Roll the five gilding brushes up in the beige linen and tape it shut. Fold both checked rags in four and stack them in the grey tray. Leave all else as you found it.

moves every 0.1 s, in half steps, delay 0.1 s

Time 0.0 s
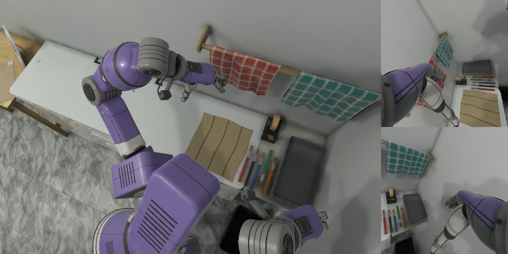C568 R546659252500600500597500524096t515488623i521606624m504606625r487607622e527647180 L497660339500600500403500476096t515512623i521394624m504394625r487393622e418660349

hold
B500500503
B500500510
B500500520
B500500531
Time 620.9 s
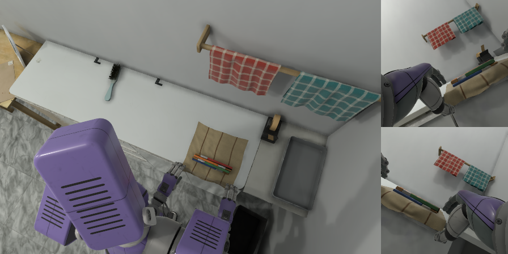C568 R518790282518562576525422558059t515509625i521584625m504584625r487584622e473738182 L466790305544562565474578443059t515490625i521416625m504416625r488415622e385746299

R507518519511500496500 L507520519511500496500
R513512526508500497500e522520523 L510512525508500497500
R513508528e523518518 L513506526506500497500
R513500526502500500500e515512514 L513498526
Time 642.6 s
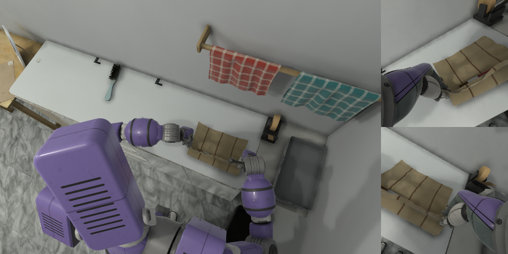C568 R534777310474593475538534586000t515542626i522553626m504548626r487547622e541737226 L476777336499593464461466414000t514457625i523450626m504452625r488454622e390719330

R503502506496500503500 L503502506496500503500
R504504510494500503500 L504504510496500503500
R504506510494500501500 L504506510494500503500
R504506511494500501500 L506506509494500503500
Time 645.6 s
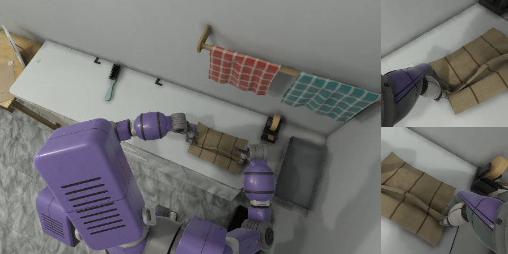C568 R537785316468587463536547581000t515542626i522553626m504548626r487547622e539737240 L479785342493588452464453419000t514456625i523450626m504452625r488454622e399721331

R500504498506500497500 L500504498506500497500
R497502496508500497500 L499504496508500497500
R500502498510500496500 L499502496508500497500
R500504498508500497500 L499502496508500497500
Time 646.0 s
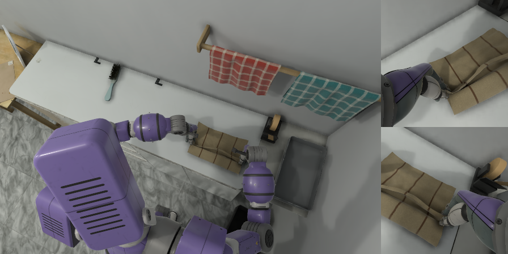C568 R536786316470589466537543582000t515542626i522553626m504548626r487547622e539738238 L479786342495589456463457418000t514457625i523450626m504452625r488454622e398721330

R500504498506500497500 L500502498508500497500
R498504498506500497500 L500502500506500497500
L500502498
hold
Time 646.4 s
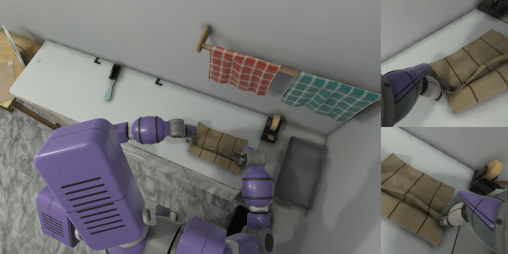C568 R536786316472592471538538585000t515542626i522553626m504548626r487547622e539739234 L479786341497592460462462415000t514457625i523450626m504452625r488454622e396722329

hold
hold
hold
R502498500504500499500 L500500502504500497500
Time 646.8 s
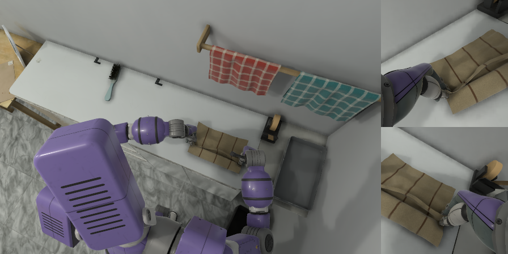C568 R536786316472592472538538585000t515542626i522553626m504548626r487547622e539739234 L479786341497592460462462415000t514457625i523450626m504452625r488454622e396722329

R502498502510500496500t501512496i498492497m500499498r500504500 L503498504510500496500t502489496i498506498m500500499r499496500
R502498502511500496500t501499498i499503499m500509499r500511501 L501498504511500496500t502502499i499493501m500492500r499489501e492496501
R502498502510500496500t500488499i499510499m500514500r500513500 L501498504509500494500t501513500i499488501m500489501r500486500
R504496501510500496500t500485499i500512499m501515500r500514499 L499496506509500494500t502515499i499484500m500486500r500485501
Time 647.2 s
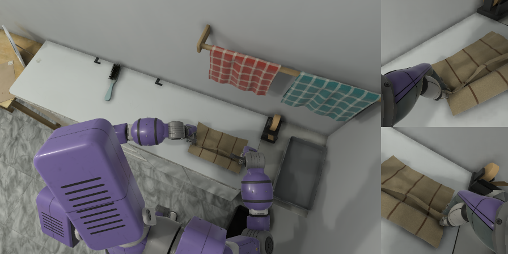C568 R537786317474594478539531587000t515542625i521555626m504553625r487554622e538739231 L479786342500594466461469413000t513458625i522448626m504447625r487447622e394722329

R505496503511500496500t500487500r500508499 L497496507509498494500t501514499i499487498r501492499
R507492503511500494500t500494500i500504500m500504500r500505500 L497492507511500494500t500506500i499494499r500495499
R506492501509500494500t500499500r500502500 L499490506510500496500t500501500i500499500
R502494502 L498494502506500499500r500499500
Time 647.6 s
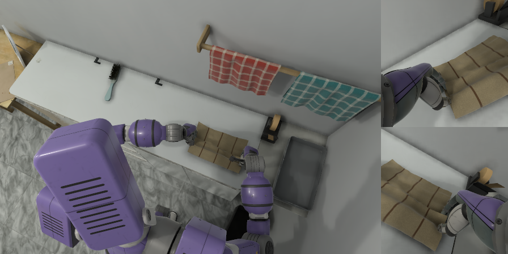C568 R538785317478596485540523589022t515528624i521565625m504565626r487564622e538739228 L479785344504596474460477411023t515472624i521434625m504436625r487435621e392722329

R500498502502500500500
R500500500
hold
Rt500497500i500502500m500502500r500503500 Lt500503500i500497500m500497500r500497500
R502494500502500500500t500492500i500508500m500508500r500509500 L498494502502500498500t500508500i500492500m500491500r500491500
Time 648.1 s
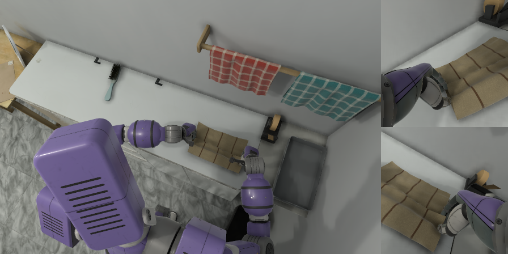C568 R538784318479597487540521589021t515529624i521565625m504565626r487565621e538739227 L479784344504597475460479411021t515471624i521435626m504435625r487435622e391722329

R504488501506500497500t500492500 L497486505506500497500t500508500r500492500
R505480505510500496500 L497478509510500496500
R506474509511500496500 L504474511511500494500
R501476516511500494500 L514476510511500494500
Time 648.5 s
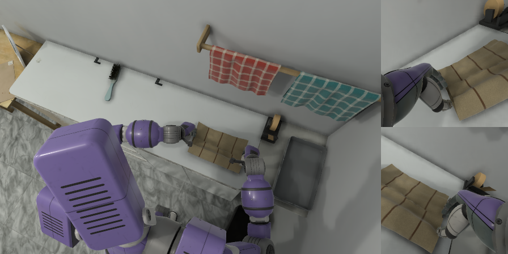C568 R539782318480598491540517590037t515521624i521573625m504573626r487574621e539739226 L478782345506598479460483410037t515479624i521427626m504427625r487427622e390721329

R496482521509500494500 L522480510510500496500
R492484526508498497500 L528484511508500497500
R491488528506500499500 L530488509506500497500
R489494530506500497500 L530494509506500499500
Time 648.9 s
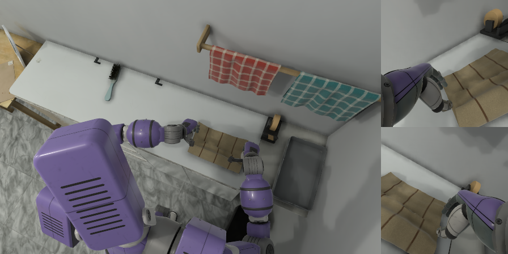C568 R539777324484599498540508591038t515520624i521573625m504573626r487574621e538739228 L484777348510599487459492409038t515480624i521427626m504426625r487426622e393721330

R489496530506500497500 L530498511506500497500
R487498531506500497500 L530500511506500497500e527498503
R487500531506500497500 L530500511506500497500
R487502531506500499500 L529502513506500497500
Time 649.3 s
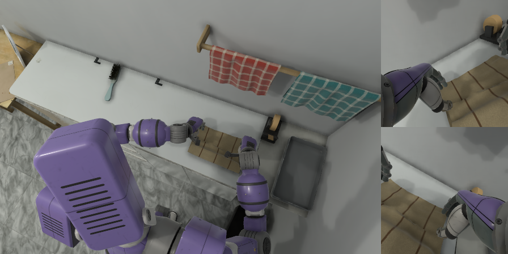C568 R536776330486599502540504591038t515520624i521573625m504573626r487574621e536741232 L489776350511599490459496409038t515480624i521427626m504426625r487426622e398721330

R487504529504500499500 L526504512
R488504522 L522502508504500499500
R493504516502500498500 L515502505
R495502509
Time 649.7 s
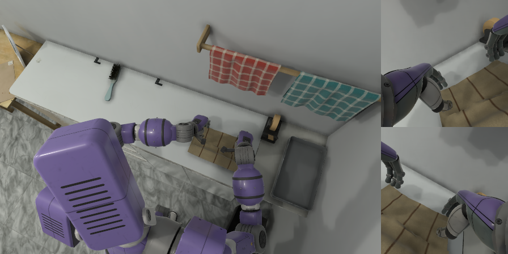C568 R533777336487599505540501592038t515520624i521573625m504573626r487574621e533742238 L496777353512599494459499409038t515480624i521427626m504426625r487426622e404722330

R498500502502500500500 L502500500
L500500500
hold
Rt500501500i500499500m500499499r500499500 L500502500i500501500r500501500
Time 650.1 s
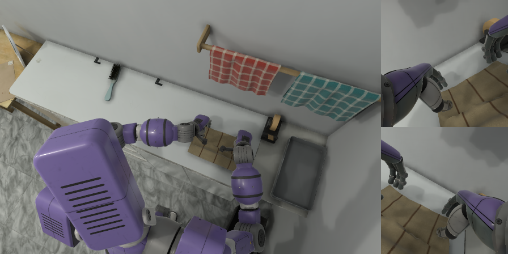C568 R533777337487599506540500592038t515520624i521573625m504573626r487574621e533742238 L496777353513599494459500409038t515480624i521427626m504426625r487426622e404722330

R503506504 L500506502t500499500m500501500
R503512508 L503512506
R504518510 L503520506
R504524510 L503526506502498500500
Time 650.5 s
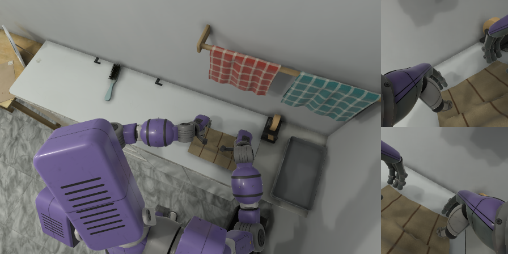C568 R533779338487599506540500592036t515521624i521572625m504572625r487573621e532742239 L497779354513599494459500409036t515479624i521428626m504427625r487427622e405723329

R503528506 L503530504
R500530500 L500530500
R500526498 L498524500
R500518500 L500516500
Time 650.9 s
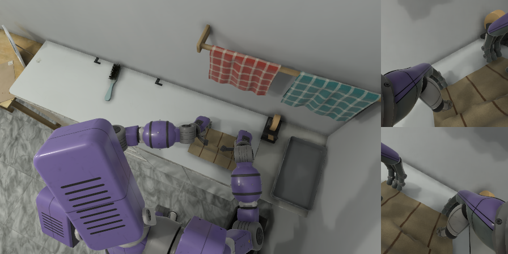C568 R534784339487599506540500592036t515521624i521572625m504572625r487573621e531743239 L497784355513599495460500408036t515479624i521428626m504427625r487427622e406725328

L500508500
hold
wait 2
R500502500 L500502500
R500506500 L500506500
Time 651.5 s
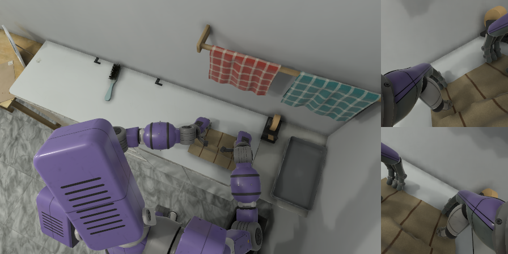C568 R534787339487599506540500592036t515521624i521572625m504572625r487573621e531744239 L497787355513599495460501408036t515479624i521428626m504427625r487427622e406726327

R498506500 L502506500
R498506500 L502506500
R500506500m500500501
R500506500m500501501 L500506498
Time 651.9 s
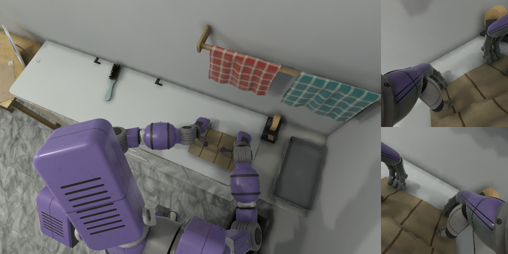C568 R534787339487599506540500592036t515521624i521572625m504572624r487573621e530744239 L497787355513599495460501408036t515479624i521428626m504428625r487427622e407726326

hold
R500508498 Lm500499501
hold
Rm500502502 Lm500499502
R500506498t500502500i500497500m500500501r500497500 Lt500498500i500503500m500501501r500503500
R499506496t500505500i500495500m500497501r500495500 Lt500496500i500506500m500504501r500505500
Ri500495500m500496501 L497506496t500496500m500504500r500505500
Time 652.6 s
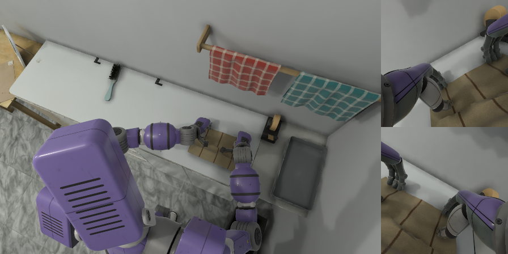C568 R534787339488599507540499592035t515522624i521572625m504571625r487572621e530744239 L497787355513599496460501408035t515478624i521429626m504428625r487428622e407726326

R497506494t500504500i500495500r500495500 L497506494t500496500i500506499m500504500r500505500
R497506492t500504500i500495500m500496501r500495500 L497506494t500496501i500506500m500504501r500505500
Rt500504500i500495500m500496501r500495500 L497504494t500497500r500505500
R499506494t500504500i500495500m500496501r500495500 L497506494t500496500i500504500m500503501r500505500
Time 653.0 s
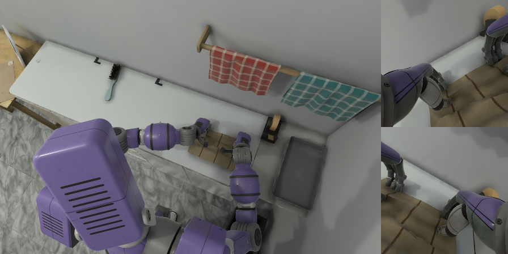C568 R533787338488599506540499592022t515528624i521564625m504565625r487565621e530744238 L497787354513599496460501408022t515473625i521437625m504435625r487435622e406726326

Rt500504500i500495500m500496501r500495500 Lt500495500i500506500m500504501r500505500
R497506494t500504500i500495500m500497501r500495500 L497506494m500504501r500505500
R497506494t500504500i500494500m500497501r500495500 L497506494t500495500i500505500m500504501r500505500
R497506494t500504500i500494500m500497501r500495500 L497506494t500495500i500506500m500504501r500505500
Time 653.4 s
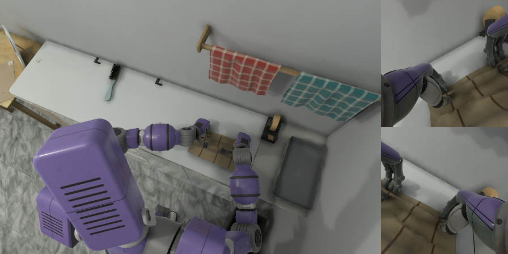C568 R533788338488599506540499592011t515533624i521558626m504559624r487559621e530744237 L497787353513599496460501408011t515468625i521443626m504441625r487442622e406727326

R499506494t500504500i500494500m500497501r500495500 L497506494498500500500t500495500i500506500m500504501r500505500
R499506494t500504500i500494499m500497501r500495500 Lt500494500i500507499m500504501r500505500
Rt500505500i500494499m500497501r500495500 L497506496t500494500i500507498m500504501r500505500
R497506496t500505500i500495499m500497501r500495500 L497506496t500494500m500504501r500505500
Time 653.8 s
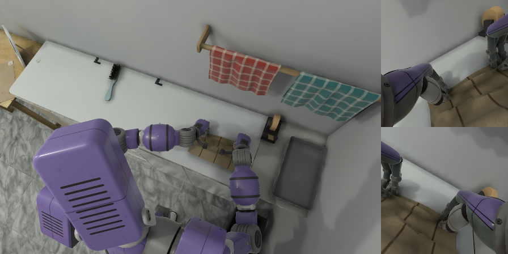C568 R533788337488599506540499592000t515537624i521551626m504553624r487553622e530744236 L496787352513599495460501408000t515463625i521449626m504447625r487448622e405727326

R497506496t500506500m500497501r500495500 Lt500492499m500504500r500505500
Rt500507500m500497501 Lt500497499i499503499m500504500
Rt500503499i499498499m500496501 Lt500491497i499506498m500501499
Rt500507498i499495499m499500500 Lt501486495i498509497m500502499
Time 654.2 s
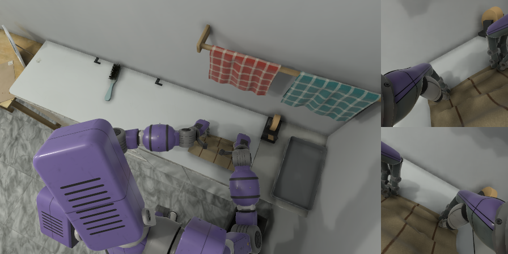C568 R533787337488599506540499592000t515538626i522551626m504550625r487547622e530744236 L496787352513599495460501408000t515462626i522449626m504451625r487453622e405727326

Rt501514495i499492497m500499499 L498506498t502481493i498511495m500502498
Rt501520493i499489496m500498498
R500508498t502520493
hold
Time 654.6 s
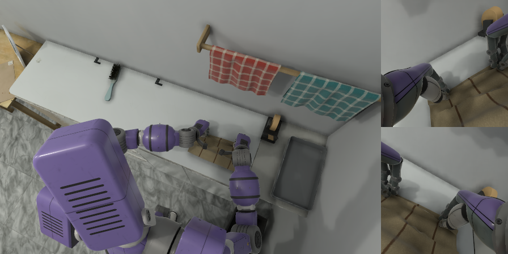C568 R533787336488599506540499592000t515539625i522550626m504549625r487547622e530744236 L496787352513599495460500408000t514460625i521449626m504450624r487454622e405727326

hold
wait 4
R500502498 L496500501
R499496496 L496494501
R497488492498502500500 L496484499m500504499
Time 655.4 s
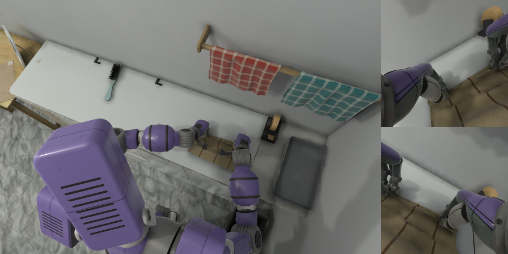C568 R532787336487599506540500592000t515539625i522550626m504550625r487547622e530744236 L496787352513599495460500408000t514460625i521448626m504450624r487454622e405727326

R496480490 L495478497
R496476489502500500500 L495476493
R496478487504500499500 L494478491502502500500
R498480486 L492480489504502499500
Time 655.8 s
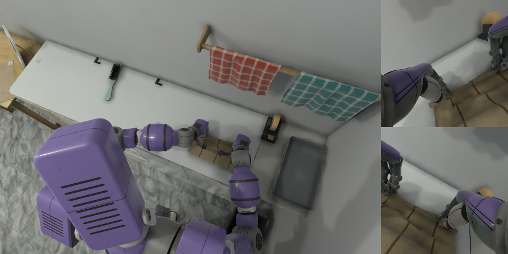C568 R531782334488599507541499591000t515540625i522550626m504550625r487547622e531744233 L495782350513599495459501409000t514459625i521448626m504450625r487454622e403726327

R495482485504500499500 L491482485504500497500
R493482483506500497500 L491484483506500497500
R493484483506500497500 L491484483506500497500
R495486481506500497500 L491486481506500497500
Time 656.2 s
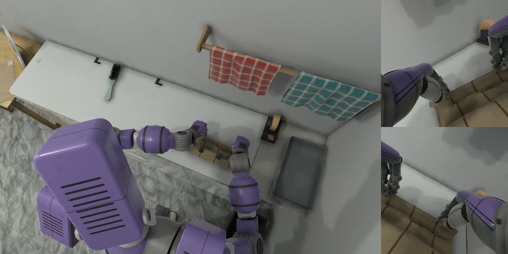C568 R530779331489599510541495591000t515540625i522550626m504550625r487547622e531744230 L494778347515599499459505409000t514459625i521448626m504450625r487454622e400726327

R492488479506500497500 L490488479508498499500
R495492481506500497500 L491492481506500499500e492500499
R496496487 L494494489504500499500
R499498494 L497498496
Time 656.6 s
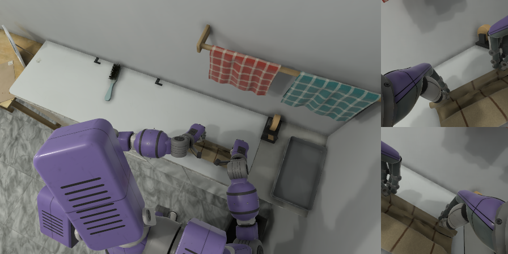C568 R528776327491599514541491591000t515540625i522550626m504550625r487547622e531744224 L492776343517598503460510409000t514459625i521448626m504450625r487454622e398727326

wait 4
L498500500
hold
hold
hold
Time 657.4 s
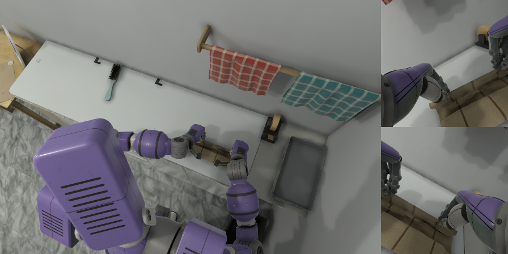C568 R528776326491599514541491591000t515540625i522550626m504550625r487547622e531744223 L492776343517599504460510409000t514459625i521448626m504450625r487454622e398727326

hold
hold
hold
hold
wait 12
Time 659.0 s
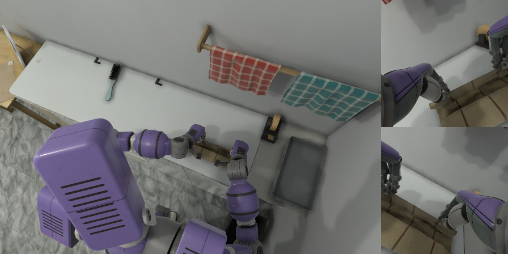C568 R528776326491599514541491591000t515540625i522550626m504550625r487547622e531744223 L492776343517599504460510409000t514459625i521448626m504450625r487454622e398727326

hold
hold
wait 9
Li499513495
hold
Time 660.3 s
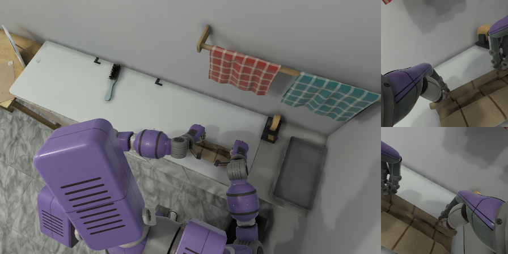C568 R528776326491599514541491591000t515540625i522550626m504550625r487547622e531744223 L492776343517599504460510409000t515459625i521448626m504450625r487454622e398727326

hold
hold
hold
hold
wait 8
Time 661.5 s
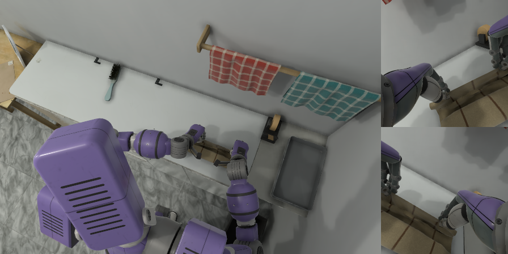C568 R528776326491599514541491591000t515540625i522550626m504550625r487547622e531744223 L492776343517599504460510409000t515459625i521448626m504450625r487454622e398727326

hold
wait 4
R499498496502500498500 L499498496
R497496492504500497500 L497498492502500498500
R496494489506500497500 L496496487504500497500
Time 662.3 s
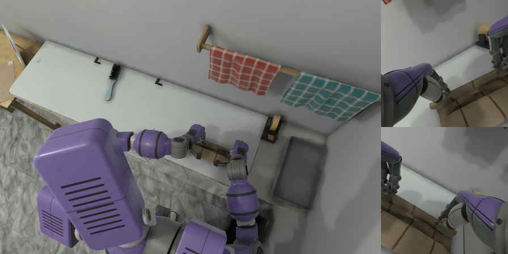C568 R528776326492598515541490591000t515540625i522550626m504550625r487547622e530744222 L492775342517598504460511409000t515459625i521448626m504450625r487454622e397727326

R494494487506500497500 L495496483506500497500
R491496485506498497500 L495496483
R491498483506498497500 L493498481504500499500
R491498483506500499500 L493500481506500499500
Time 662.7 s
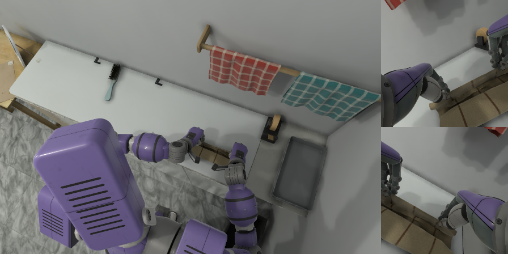C568 R527775323494598519540485590000t515540625i522550626m504550625r487547622e529744217 L490775339519598507460514409000t515459625i521448626m504450625r487454622e396729324

R493502483506500499500 L493500481506500497500
R491502483506500497500 L493500481506500497500
R491502483506500497500 L493502483506500497500
R491502483 L493502483506500497500
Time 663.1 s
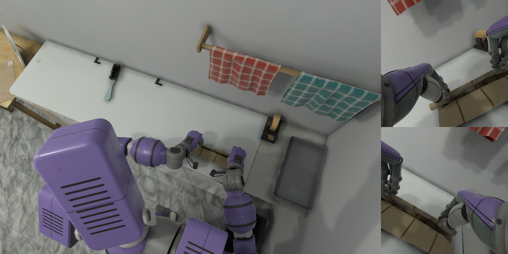C568 R525775319495597524540480590000t515540625i522550626m504550625r487547622e527744211 L489775335520597512460519410000t515459625i521448626m504450625r487454622e394731322

R493504481504500497500 L493504483506500497500e495504497
R493504483506500497500 L493506483
R491504483 L493504483504500499500
R491506483504500499500 L493506483504500499500
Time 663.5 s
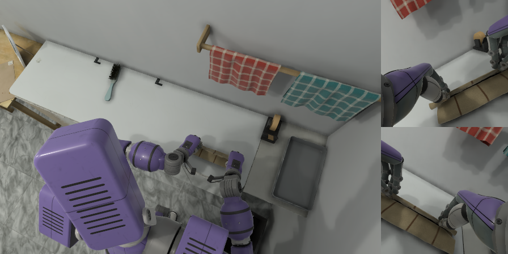C568 R524775316497596527539477589000t515540625i522550626m504550625r487547622e526744207 L487775332522596515461523411000t515459625i521448626m504450625r487454622e393731321

R493506483 L493506483504500499500
R493508485504500497500 L493506483504500497500
R493508485504500497500 L493508485504500497500
R491508483504500499500 L491510485504500499500
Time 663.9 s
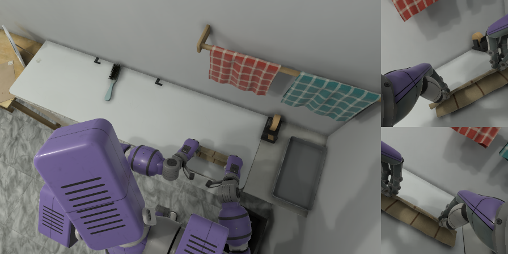C568 R522777312498596530539473588000t515540625i522550626m504550625r487547622e522744201 L486777328523596518461526412000t515459625i521448626m504450625r487454622e391734319

R493508485504500499500 L493510485504500499500
R493510485504500497500 L493510483504500497500
R493510485504500497500 L493508485504500497500
R494508487504500499500 L494508489
